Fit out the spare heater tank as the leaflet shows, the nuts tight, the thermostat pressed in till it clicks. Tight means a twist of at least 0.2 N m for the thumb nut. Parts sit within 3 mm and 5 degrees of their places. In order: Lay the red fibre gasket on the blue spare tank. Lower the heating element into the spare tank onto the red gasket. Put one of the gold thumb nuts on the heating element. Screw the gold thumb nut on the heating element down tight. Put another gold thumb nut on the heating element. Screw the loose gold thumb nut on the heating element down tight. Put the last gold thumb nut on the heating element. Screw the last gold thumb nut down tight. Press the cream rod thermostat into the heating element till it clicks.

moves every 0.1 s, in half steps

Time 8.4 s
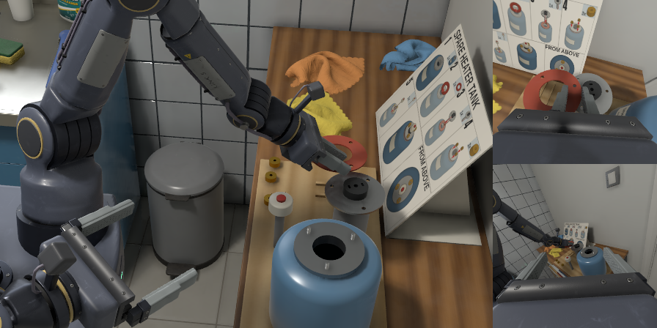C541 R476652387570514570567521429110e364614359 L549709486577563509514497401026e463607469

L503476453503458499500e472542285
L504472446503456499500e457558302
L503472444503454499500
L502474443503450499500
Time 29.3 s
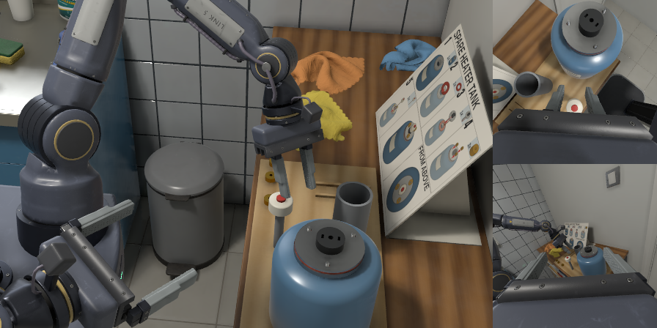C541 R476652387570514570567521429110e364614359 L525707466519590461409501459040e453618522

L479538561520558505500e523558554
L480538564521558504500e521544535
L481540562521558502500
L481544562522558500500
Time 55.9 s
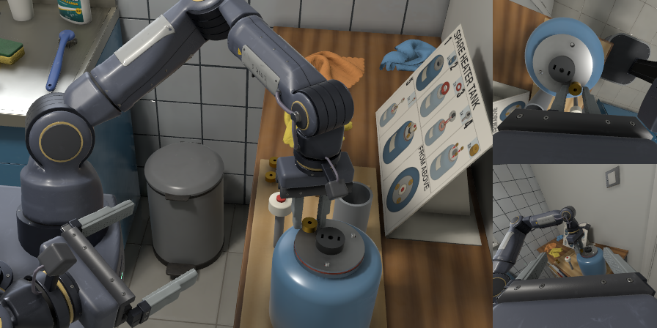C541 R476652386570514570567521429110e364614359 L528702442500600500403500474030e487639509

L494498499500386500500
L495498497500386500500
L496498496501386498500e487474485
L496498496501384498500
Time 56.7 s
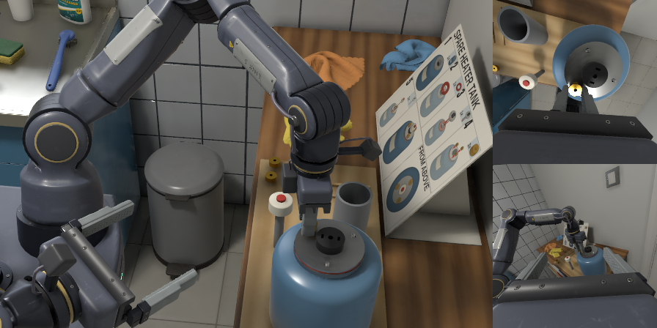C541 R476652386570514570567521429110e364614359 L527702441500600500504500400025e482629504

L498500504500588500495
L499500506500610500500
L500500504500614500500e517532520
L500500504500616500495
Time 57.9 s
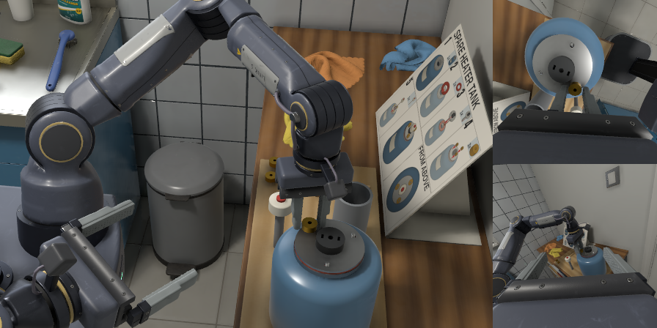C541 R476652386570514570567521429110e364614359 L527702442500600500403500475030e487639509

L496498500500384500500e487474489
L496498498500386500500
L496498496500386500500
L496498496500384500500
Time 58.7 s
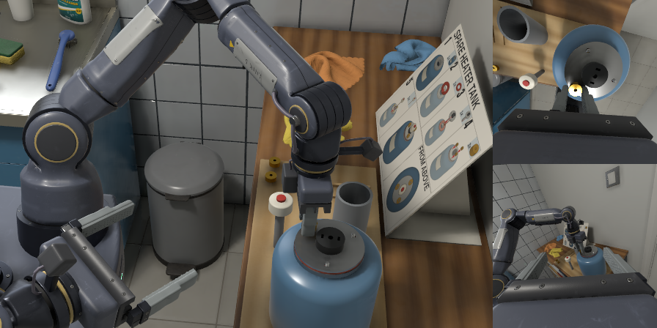C541 R476652386570514570567521429110e364614359 L527702441500600500504500400025e482629504

L498500504500586500495
L500500504499610502500
L500500504500616500500
L500500504500614500500
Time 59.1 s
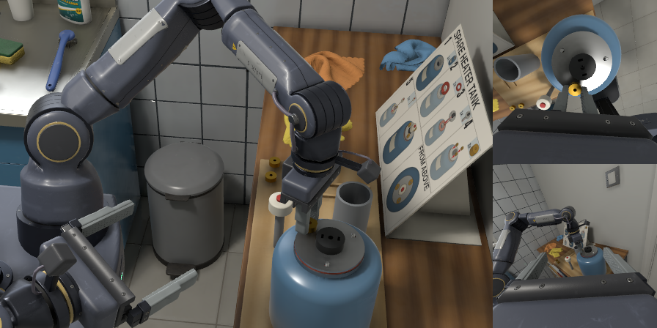C541 R476652386570514570567521429110e364614359 L527702442500600500437500422023e485634507

L501500503500614500495e515534514
L501500503500614500500
L502500501500606500510
L500500500500572500507
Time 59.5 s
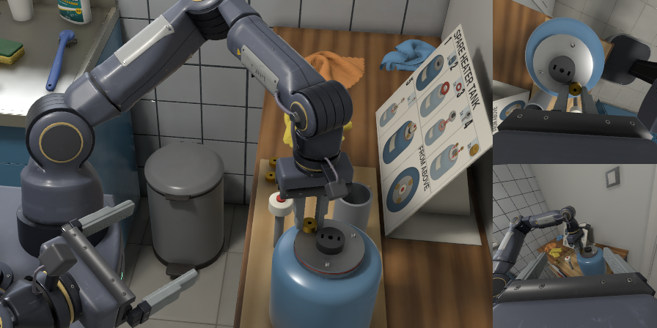C541 R476652386570514570567521429110e364614359 L528702442500600500400500492023e488640509

L497500501500524500500
L497498501500462500500
L496498500500414500500
L495498497500390500500e488476492
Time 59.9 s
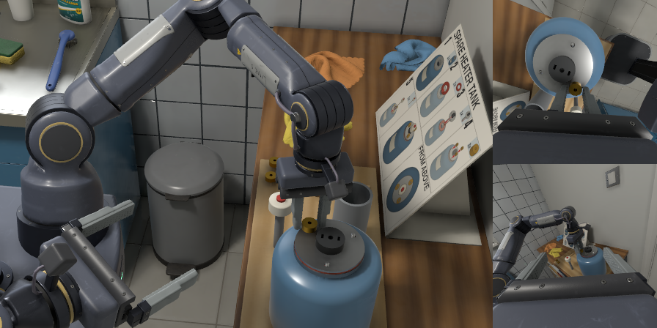C541 R476652386570514570567521429110e364614359 L528702442500600500403500475030e487639509

L495498497500386500500
L495498497500384500500
L495498497500384500500
L495498497500388500500
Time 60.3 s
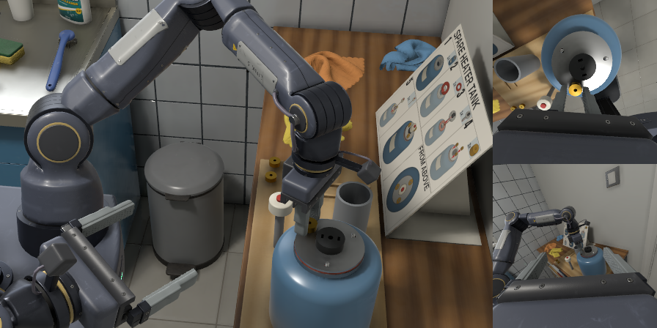C541 R476652386570514570567521429110e364614359 L527702442500600500454500411030e484633506

L497498496501392498495e488478488
L499498497501428498500
L497500501500474500500
L499498502500536500500
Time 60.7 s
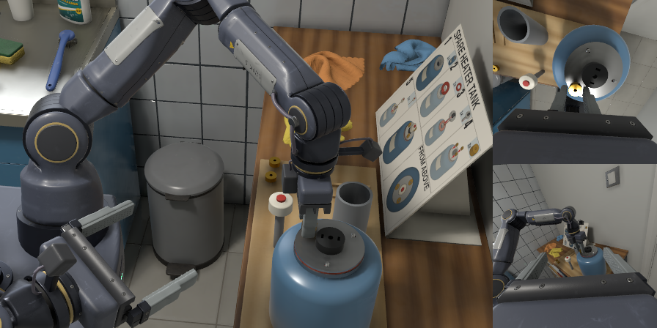C541 R476652386570514570567521429110e364614359 L527702441500600501505500400029e483630504

L498498504500588500500
L500500504500610500495
L500500504500614500500
L500500504500614500500
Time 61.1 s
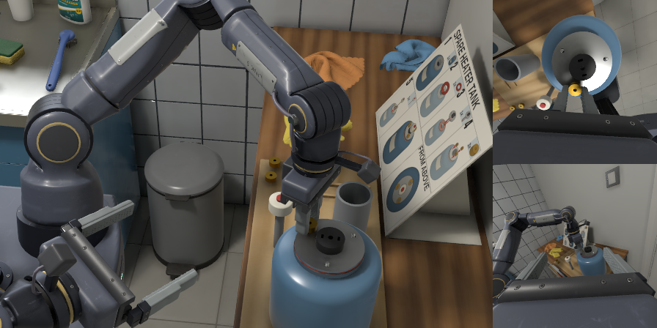C541 R476652386570514570567521429110e364614359 L527702442501600500437501422025e485634507

L500500504500614500500e516534517
L501500503500616500500
L501500503500608500500
L499500502499568502500
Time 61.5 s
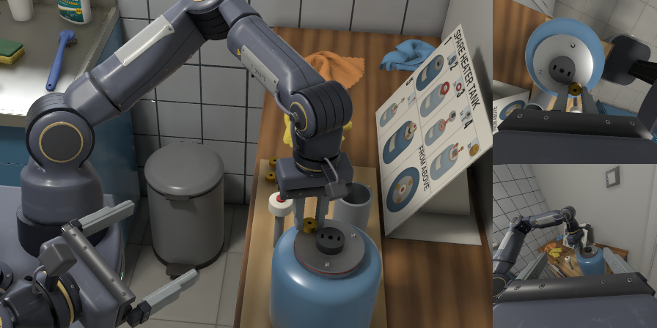C541 R476652386570514570567521429110e364614359 L528702442501600500400501492024e488640509

hold
L497500501500504500500
hold
L497500501500500500510
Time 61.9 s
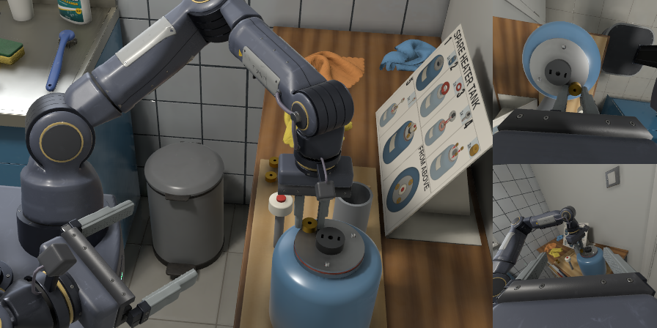C541 R476652386570514570567521429110e364614359 L528702442500600499400500504024e488641510

L497500501500504500506
L497500501500498500500
L496500500500458500500
L496498500500414500500
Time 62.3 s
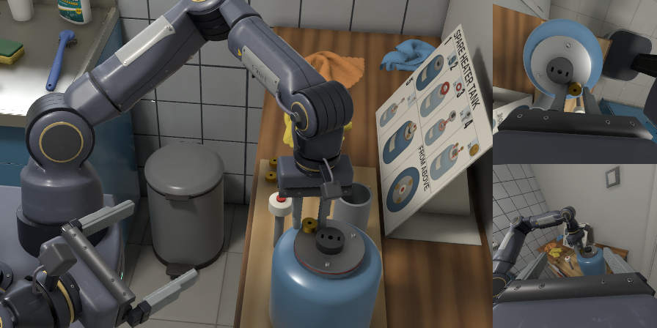C541 R476652386570514570567521429110e364614359 L528702442500600499401500485030e488640510

L494496499500392500500e488474492
L494498499500384500500
L495500497500384500500
L496498496500384500500
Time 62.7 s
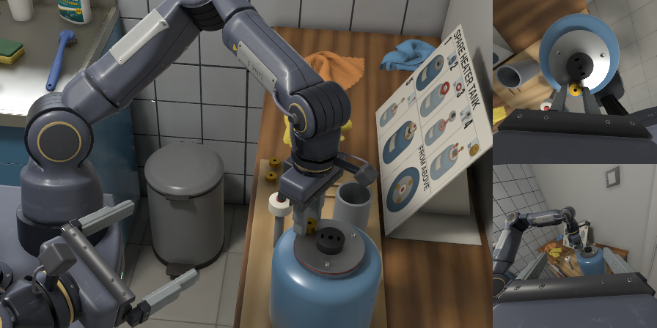C541 R476652386570514570567521429110e364614359 L527702442500600500445500417030e485634507

L497498496500386500500
L497498496500392500495e490478484
L496498498500428500500
L497498501500474500500
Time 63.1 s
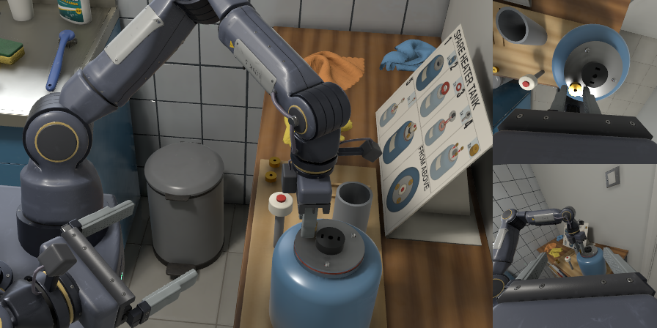C541 R476652386570514570567521429110e364614359 L527702441500600500504500400030e483630504

L499498502500536500500
L498500504500586500500
L499500506500612500495
L500500504500614500500e515532519
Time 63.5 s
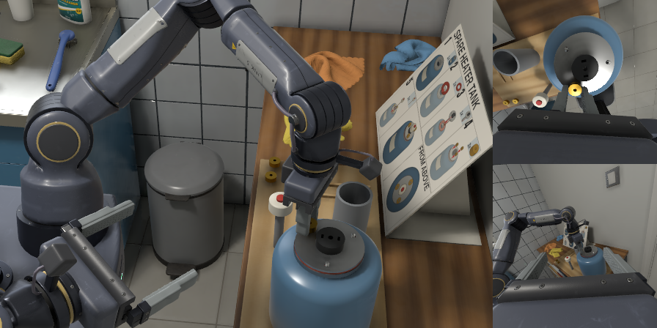C541 R476652386570514570567521429110e364614359 L527702442500600500446500416025e484633506

L500500504500614500500
L501500503500612500500
L501500503500614500500
L502500501500608500510
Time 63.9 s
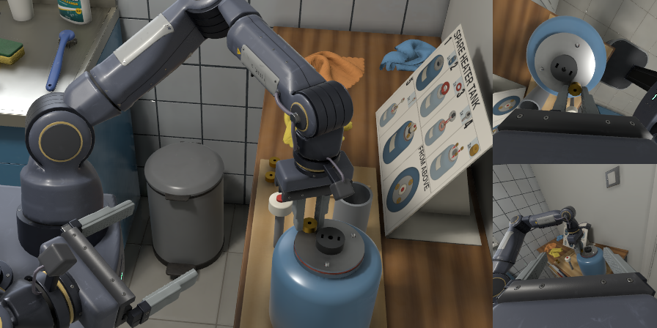C541 R476652386570514570567521429110e364614359 L528702442500600500401500484025e487639509

L500500500500572500505e510524507
L497498501500524500500
L496498500500464500500
L494500499500412500500
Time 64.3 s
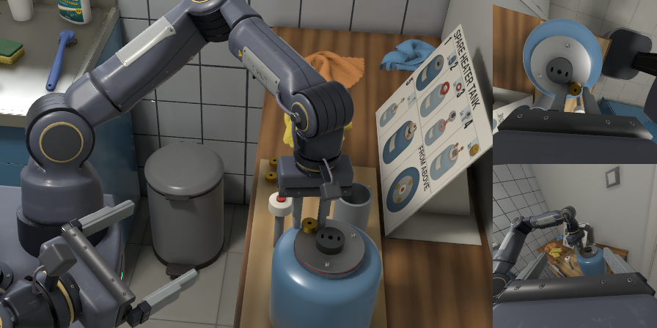C541 R476652386570514570567521429110e364614359 L528702442500600500401500484030e488641509

L494498499498390499500
L496498500500388500500e487474491
L496498498500386500500
L496498496500386500500
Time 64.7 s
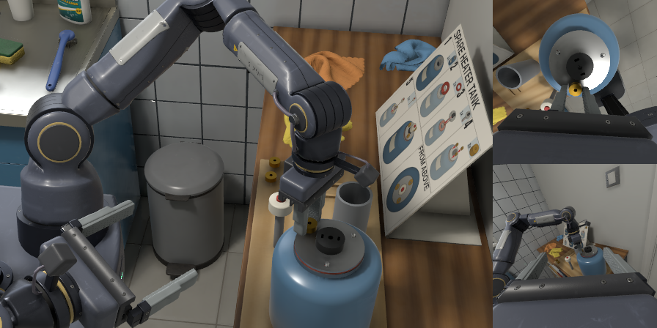C541 R476652386570514570567521429110e364614359 L527702442500600500445500417030e485635507

L496498496500384500500
L497498496500392500495
L498498499500428500500e495488491
L497498501500474500500
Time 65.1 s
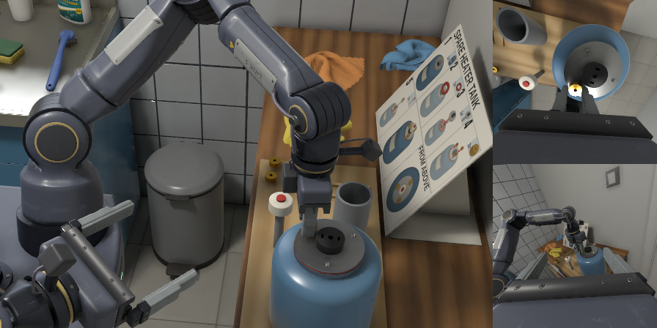C541 R476652386570514570567521429110e364614359 L527702441500600500505500400025e483630504

L497500501500538500495
L498500504501588498500
L499500506500610500495
L500500504500616500500
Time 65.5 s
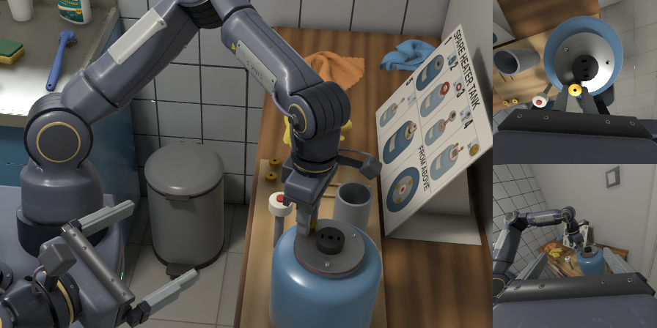C541 R476652386570514570567521429110e364614359 L527702442500600500446500416025e484633506

L500500504500614500500e516534517
L501500503500612500500
L501500503500614500500
L502500501500608500510
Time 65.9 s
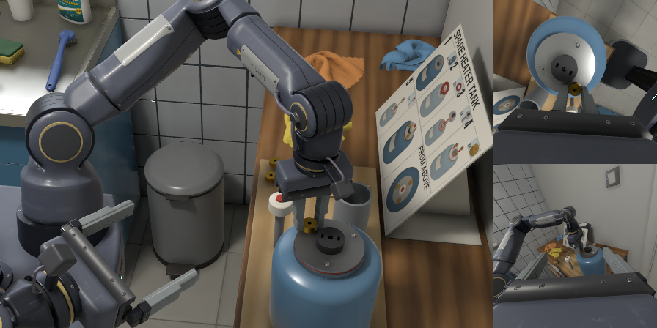C541 R476652386570514570567521429110e364614359 L528702442500600500401500483025e487639509

L500500500500572500505
L497500501500526500500
L496500500500464500500
L496500500500414500500e491482496
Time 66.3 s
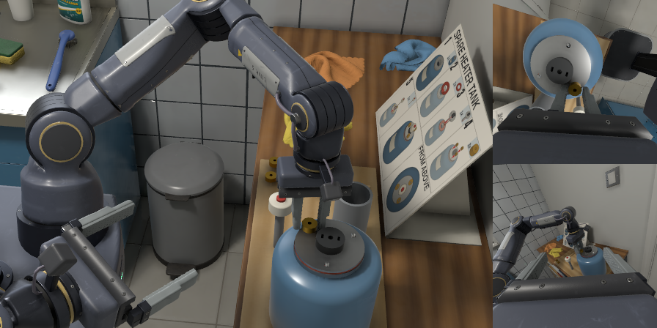C541 R476652386570514570567521429110e364614359 L528703442500600500401500484030e488640509

L494498499500392500500
L494498499500388500500
L495496497500386500500
L496498496500384500500e488474488
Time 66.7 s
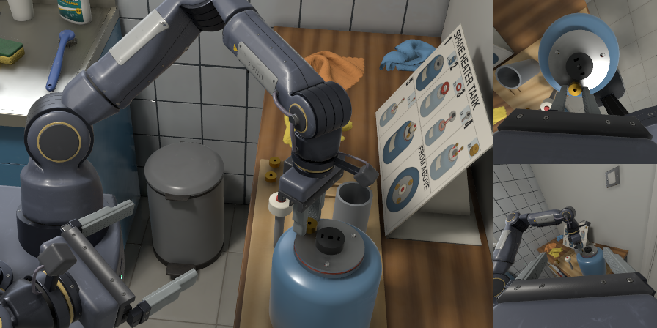C541 R476652386570514570567521429110e364614359 L527702442500600500445500417030e485634507

L497498496501384498500
L497498496501392498495
L496498498500428500500
L497498501500476500500
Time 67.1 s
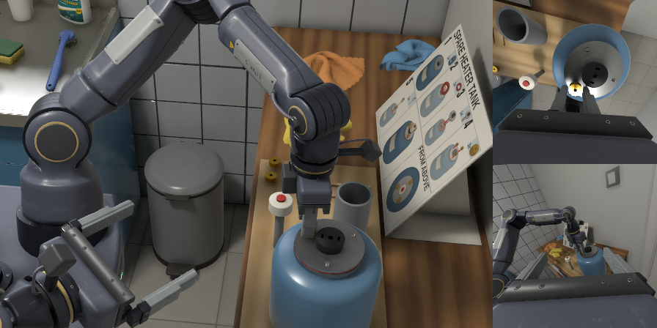C541 R476652386570514570567521429110e364614359 L527702441500600500505500400028e483630504

L499500502500538500500
L500500504500588500495
L500500504498610499500e514532521
L500500504498614499500
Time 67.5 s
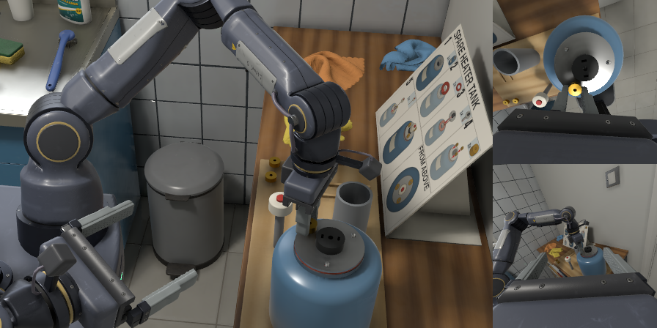C541 R476652386570514570567521429110e364614359 L527702442500600500446500416024e484633506

L500500504500614500500
L501500503500614500500
L502500501500614500500
L502500501500608500510e515534510
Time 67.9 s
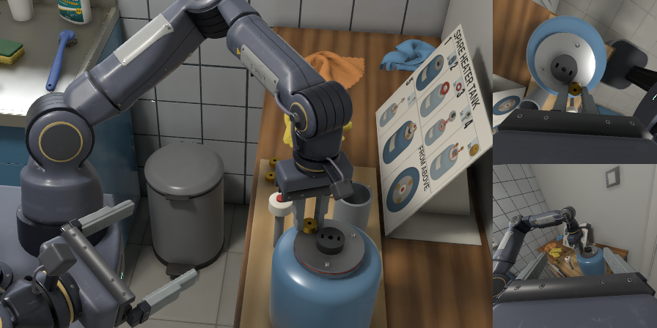C541 R476652386570514570567521429110e364614359 L528702442500600500401500483024e487639509

L500500500500572500506
L497500501500524500500
L496498500500462500500
L496498500500414500500
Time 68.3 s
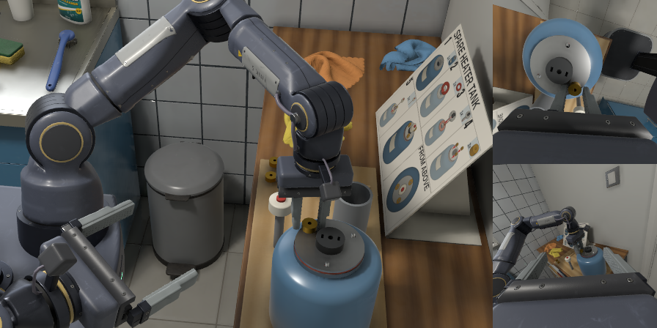C541 R476652386570514570567521429110e364614359 L528703442500600500401500485030e488641510

L495498497500390500500
L495498497500384500500e487472491
L495498497500386500500
L496498498500386500500
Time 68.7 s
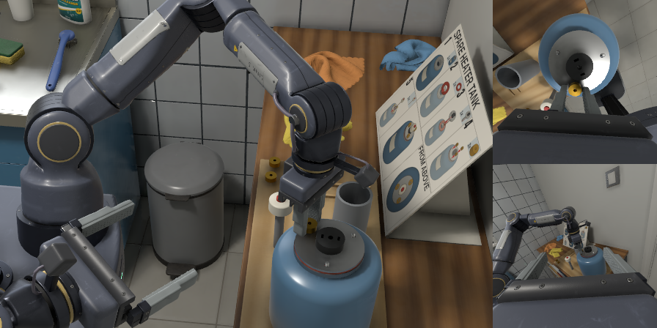C541 R476652386570514570567521429110e364614359 L527703442500600500444500417030e485635507

L496498498500384500500
L497498496501390498495e489476486
L497498496501430498500
L498498499500476500500
